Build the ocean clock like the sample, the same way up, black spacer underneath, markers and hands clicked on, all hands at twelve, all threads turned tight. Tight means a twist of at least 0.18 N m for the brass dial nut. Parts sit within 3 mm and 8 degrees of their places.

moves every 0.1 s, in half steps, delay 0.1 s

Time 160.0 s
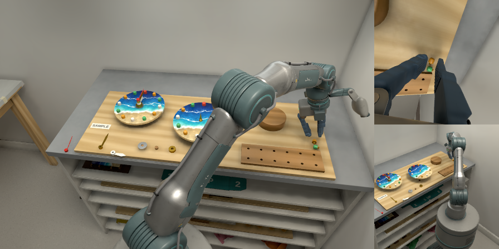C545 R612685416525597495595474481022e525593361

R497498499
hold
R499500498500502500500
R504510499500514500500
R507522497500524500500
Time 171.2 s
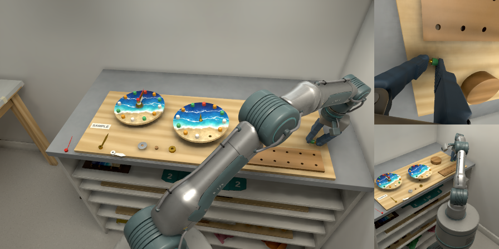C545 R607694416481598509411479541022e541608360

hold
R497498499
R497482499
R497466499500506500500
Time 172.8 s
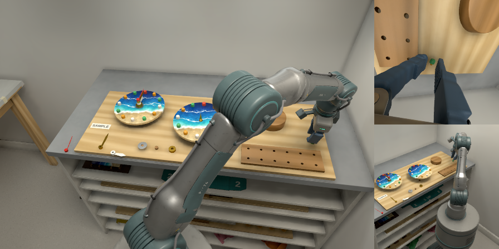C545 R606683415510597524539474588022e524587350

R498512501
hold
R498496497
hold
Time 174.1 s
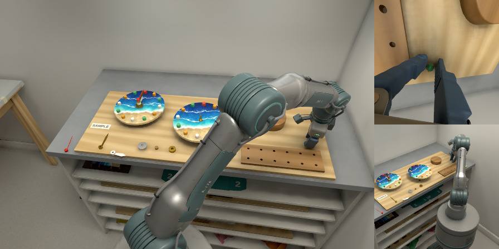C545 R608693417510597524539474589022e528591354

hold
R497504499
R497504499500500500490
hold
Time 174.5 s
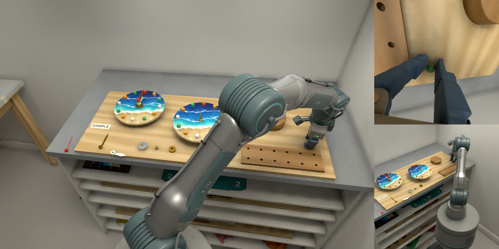C545 R608693417510597524539474589021e528591354

hold
hold
hold
R497502499500500500496
hold
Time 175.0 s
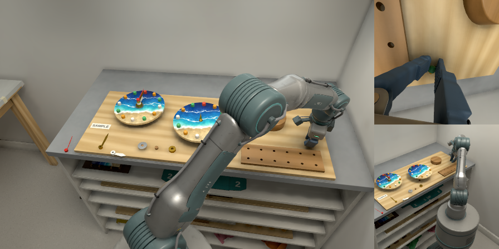C545 R608694417510597524539474589014e528592354

hold
R497482499
R490462499501500502500
R457446498506500510500
R419444498514500522500
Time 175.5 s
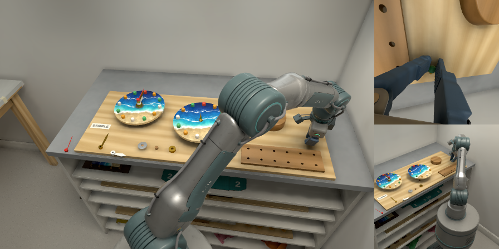C545 R606689418509597524539474588014e526589352

R386448498517498534500
R365456499520496544500
R356462501525496553500
R354464501530496559500
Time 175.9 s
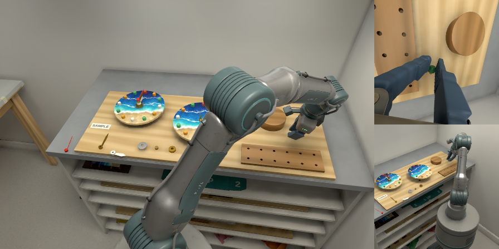C545 R582680418485592537545473585014e518581345

R352466501534498566500
R353466502538500568500
R353468502539502570500
R354468500537506571500
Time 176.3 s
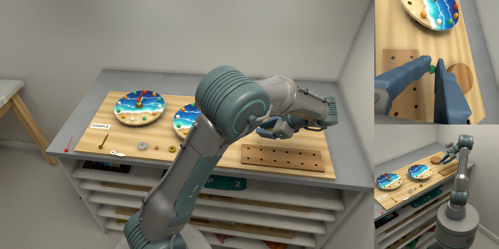C545 R551673418448564557556476579014e516579341

R357472499534508568500
R364478498530508566500
R381492498521508560500
R406506497512508551500
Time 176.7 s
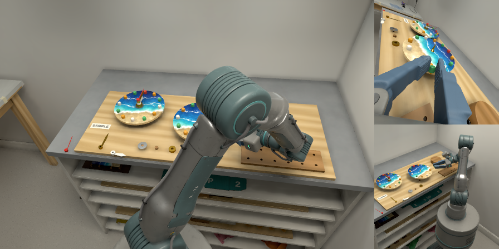C545 R522669418432520571570489570014e518580344

R446518498507504530500
R479524498
R496516499500500503500
hold
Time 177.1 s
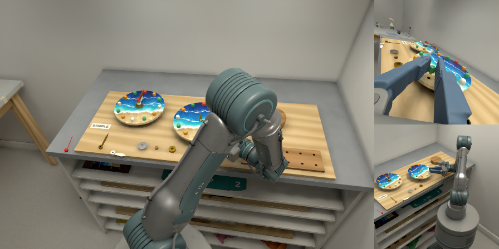C545 R513673418432504573573500568014e523585349

hold
hold
R497504497
R497510497
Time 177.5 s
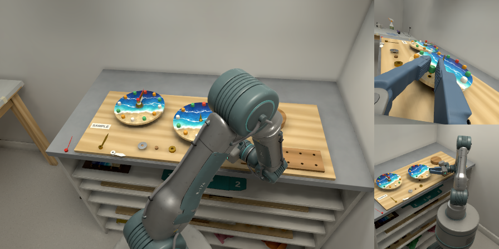C545 R513673418432504573573500568014e523585349

R496510499
R496508502
R497506500
R499504499
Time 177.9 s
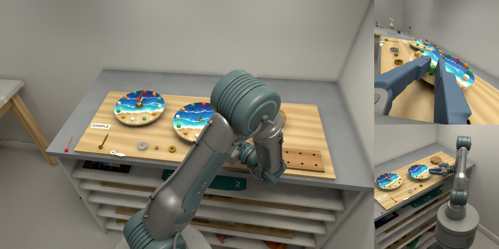C545 R512676418432504573573500568014e524587350

hold
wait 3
R499496499500500500510
R499496499500500500507
hold
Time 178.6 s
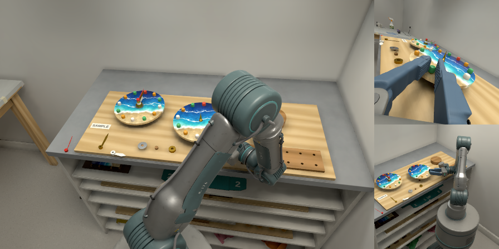C545 R512676418432504573573500568014e524587350

hold
R496494499
R497480500501498496500
R493466502501494490521
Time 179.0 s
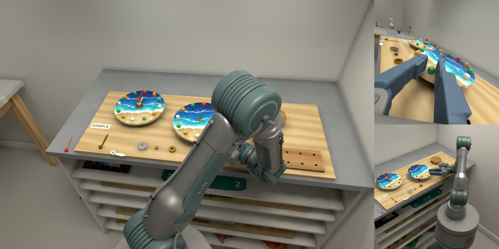C545 R512676418432504573573500568021e523586349

R465464499506476470500
R429472496512458446500
R409484494517442431500
R403496490519434425500
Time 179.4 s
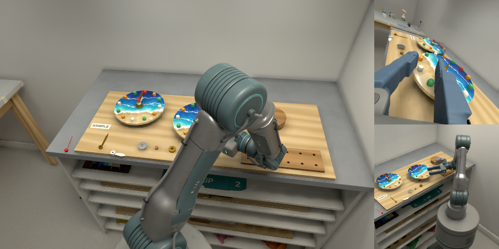C545 R503669419421521558553477581042e508577347

R409504489521430427500
R417506487524428428500
R425508489527424432500
R426508490530422437500
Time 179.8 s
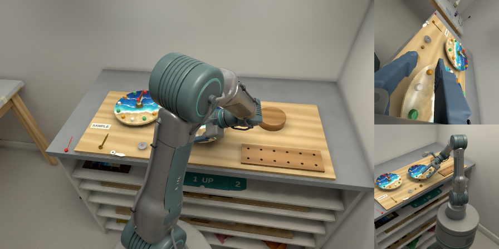C545 R484671417422559521486451586042e490570344

R430510492531420441500
R430510493530418446500
R430510494531414450500
R427512495532412454500
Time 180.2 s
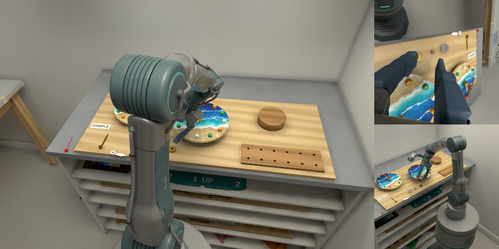C545 R468673416450586497422456545042e476567339

R421514496531410458500
R418518498527412462500
R425528498520418471500
R436534497513432477500
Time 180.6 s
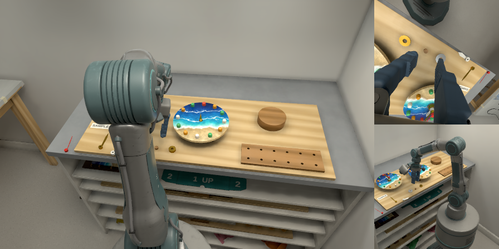C545 R451677415483598494404482477042e468567337

R462534497507460487500
R487526495
R502514496
hold
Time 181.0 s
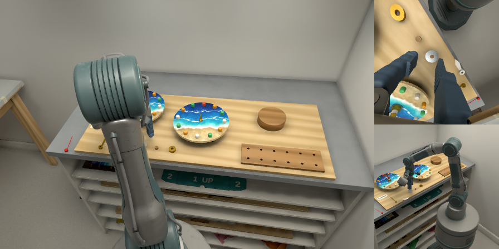C545 R444684415493600496412492453042e465567340

R501498498
hold
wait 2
R504498497
hold
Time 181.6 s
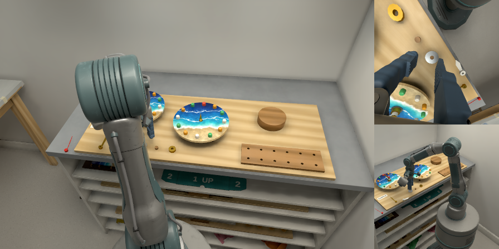C545 R444684415492600496412491454042e465567340

R504498497
hold
hold
hold
R496510494
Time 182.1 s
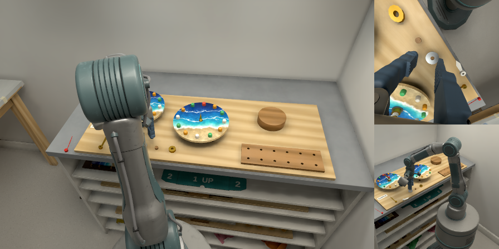C545 R444684415492600496412491454042e466567340

R491524491
R491530491
R494528495
R496524494
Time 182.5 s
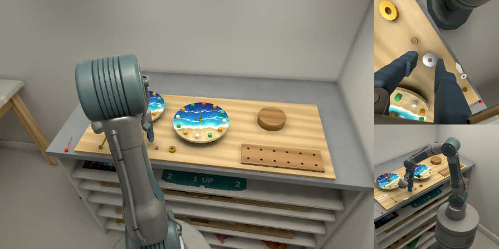C545 R443690414492600496412491454042e464568343

R500520496
R501510498
hold
R501498498
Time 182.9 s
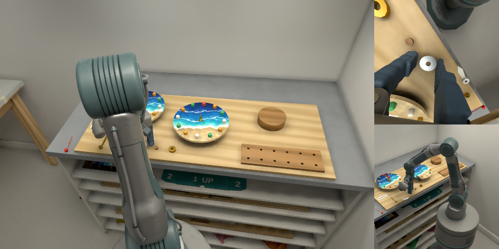C545 R442693414492600496412491454042e464569345

R501498498500498500489
hold
hold
hold
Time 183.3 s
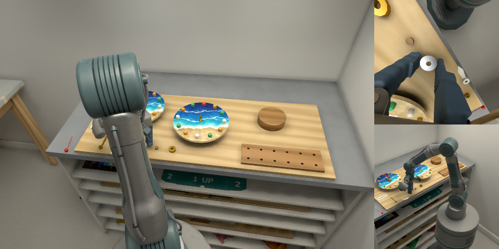C545 R442694414493600496412491453035e464569345

hold
R500498496500500500496
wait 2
R500480496
R504462497502502501500
R524444509506508501500
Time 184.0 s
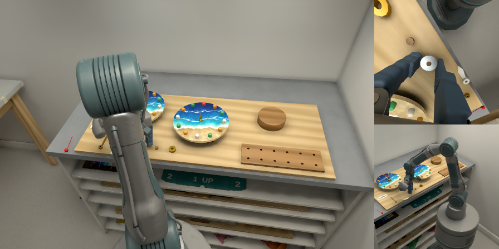C545 R442691414492600496412491453035e465568342

R551438520508516502500
R576440530506522501500
R591446535504526500500
R601452539501528498500
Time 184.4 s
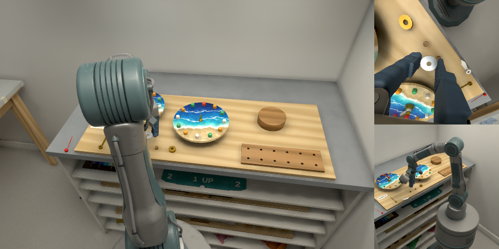C545 R454679419491600501407492464034e469566336

R605456538501528498500
R605462540499528498500
R606466541498528498500
R607470541496526497500
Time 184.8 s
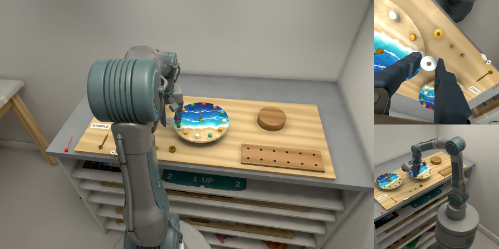C545 R477670427491600503402492484034e474567340

R605478539496524500500
R591496534496520500500
R570512525494516498500
R539520514496510498500
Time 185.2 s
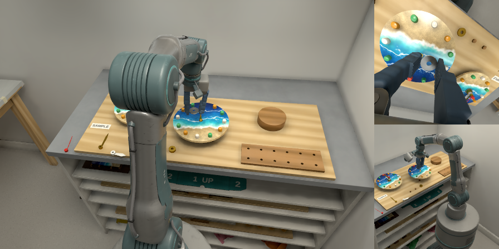C545 R497668435491600501400491501034e480571350

R512522503
R500514498
hold
hold
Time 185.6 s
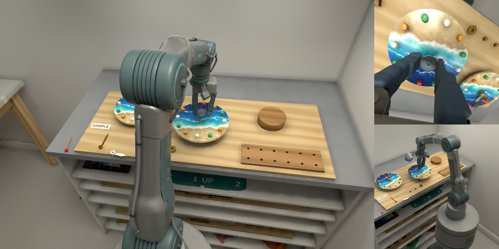C545 R501671437491600500400491504034e481572352

hold
hold
hold
R498498498
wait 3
R496508498
R494520501
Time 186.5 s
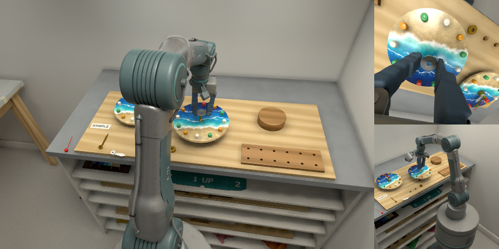C545 R500672437491600500400491504034e481572352

R494528501
R496530500
R498524498
R500514498
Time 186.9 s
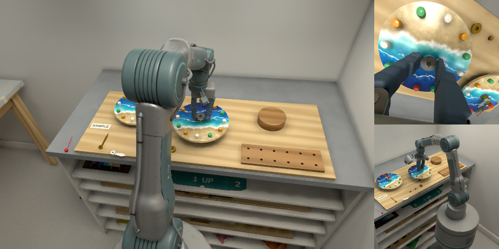C545 R499679437491600500400491504034e482573355

R500508498500500500500
R500506498
R500504498
hold
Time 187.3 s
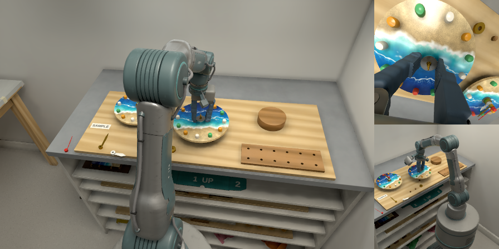C545 R500681437491600499400491504034e482573355

hold
hold
R500498498500500500510
R500498498500500500507
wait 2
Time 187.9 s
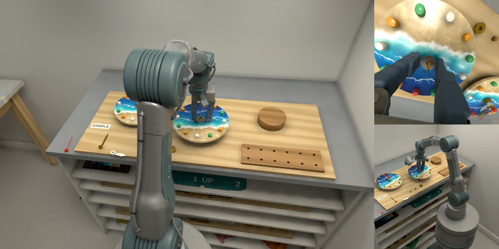C545 R500681437491600499400491504045e482573356

R498488498
R498472498
R493452493502488500500
R482438479508468497500
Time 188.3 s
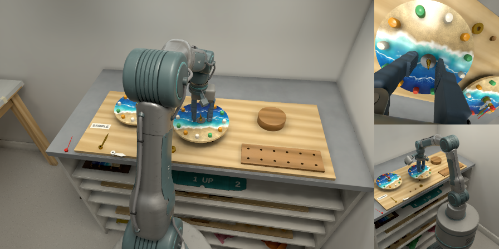C545 R499677437491600499400491503042e481572353

R470444466510444495492
R459466455506422494500
R457488451501410494500
R457498452498408493500
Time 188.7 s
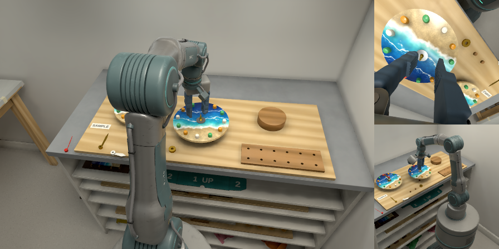C545 R492668430495600502410496457036e476568341

R460504453496408495500
R460510451494408498500
R460520450492408499500
R456530447488408500500
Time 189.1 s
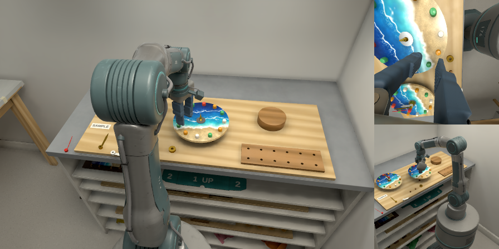C545 R484670419499600497458497409034e473566335

R461542451484418502500
R472556457480438504500
R483556469482462503500
R492540482
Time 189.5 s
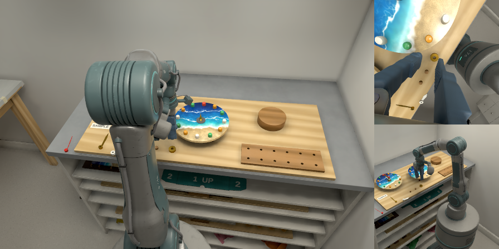C545 R476680410502599486510486402034e472567339

R498520490498498500500
hold
hold
hold
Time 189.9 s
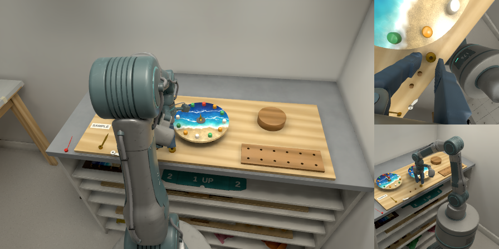C545 R476685408503599484514484402034e472567340

hold
R500512496
R502526492
R502532492
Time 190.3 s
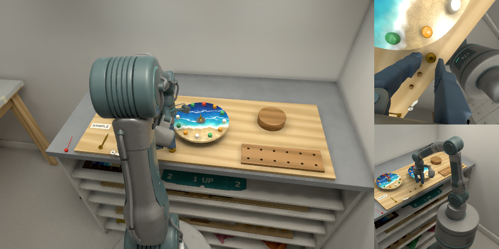C545 R476688408502599484514483402034e472568342

R500530492
R500526496
R500522496
R500512498
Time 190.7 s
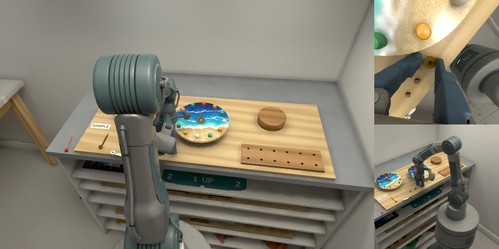C545 R476693407502599484514484402033e472568345

R500506496500500500488
R500506496498500500500
hold
hold
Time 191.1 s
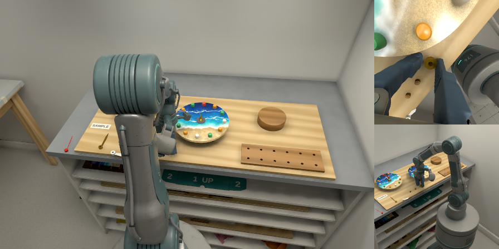C545 R476694407502599484513484402026e472569345

hold
hold
R500502496498500500494
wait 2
R500486496
R502464498500498500500
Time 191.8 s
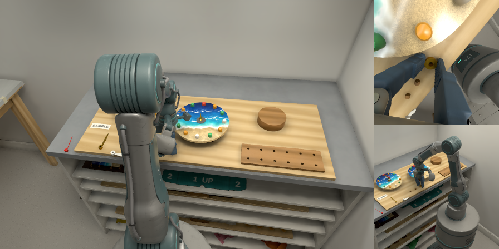C545 R476693407502599483513483402026e472569345

R510434506510492500500
R519414517520484499500
R537406535520468498500
R555410550517452496500
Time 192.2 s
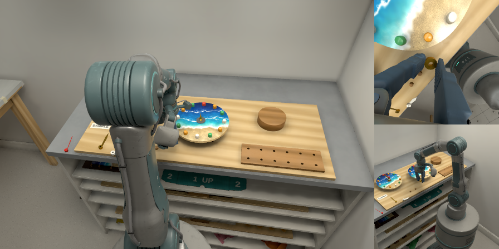C545 R480677411504600495527494404026e472566332

R569422564508436492500
R577434568502420490500
R584454573493412487500
R587474571487414488500
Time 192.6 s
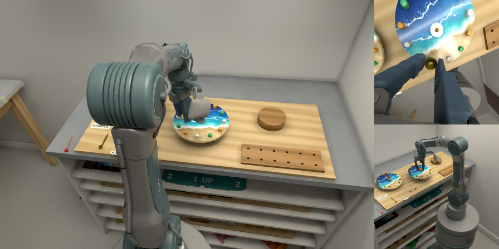C545 R497663426510599501574493433026e474567337

R569508558483434491500
R549536538482456496500
R525542518489478497500
R507530505497492499500
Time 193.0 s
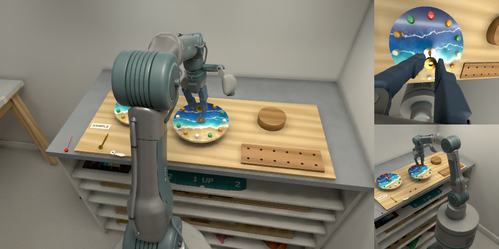C545 R508668435515599493592484464026e479571352

R498514496
hold
hold
hold
R496510502
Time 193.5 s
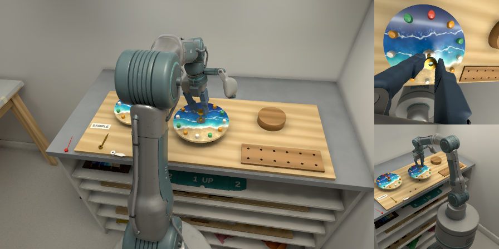C545 R508670435515599494592484465026e479572352

R496522504
R496528502
R499528498
R499522498
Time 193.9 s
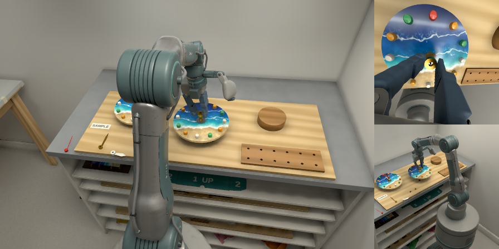C545 R507675436515599494592484465026e479573355

R499514498
R499510498
R499508498
R499504498
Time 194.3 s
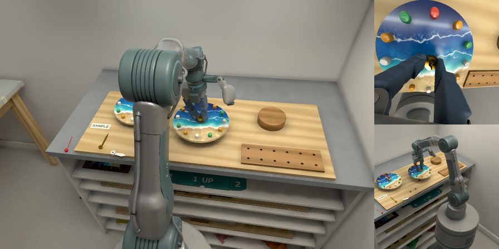C545 R507679436515599494592484465025e479573356

hold
hold
R497500495500546500500
R495500489502592499500
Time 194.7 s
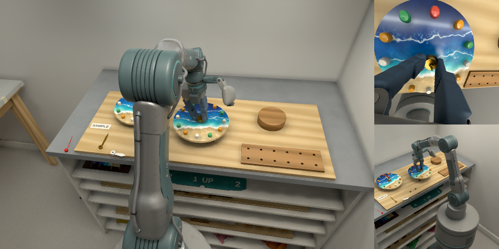C545 R507679435514599492587484454025e480574357

R491500489502612499500
R487500490500612500500
R485500493502612501500
R484500496502614501500
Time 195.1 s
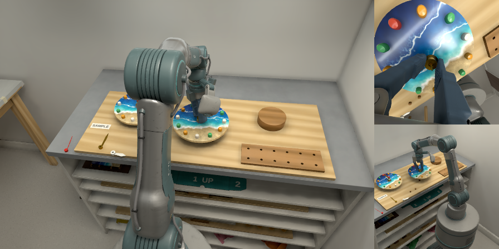C545 R505679434504599484525484405025e482575360

R484500499502614500500
R484500501500612500500
R485502504500612500500
R486502507502614499500
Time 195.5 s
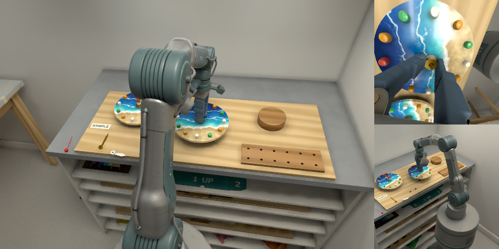C545 R502679434491599486446484417025e484575360

R487502510502614499500
R490502512501612498500
R493502514503612499500
R496502515502612499500
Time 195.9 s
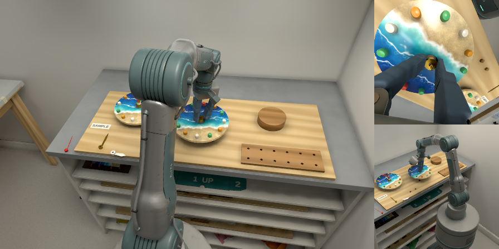C545 R501679436485599497402484484025e484574357

R499502516502612500500
R502502516502614500500
R505502515502614499500
R508502514502612499500
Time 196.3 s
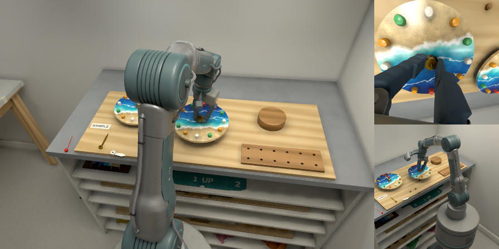C545 R501679439488599510423484562025e483572352

R510502510501612499500
R512502508502612497500
R513502505502612496500
R514502503502614498500
